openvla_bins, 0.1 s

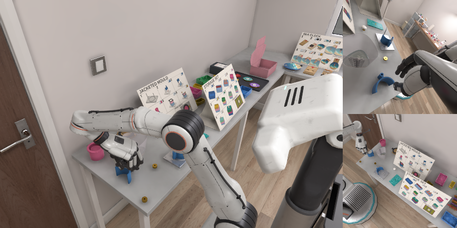R -195 230 1035, -1 83 55, 100 -3 7, 26, tips 21 43 176, 34 90 178, 8 90 178, -14 57 94, -31 55 85. Base. Camera 879, 1 -83 -56

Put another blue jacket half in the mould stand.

130 133 136 128 128 128 47 128 128 128 128 128 128 128 128 128 128 128 128 128 128 128 128 128 128
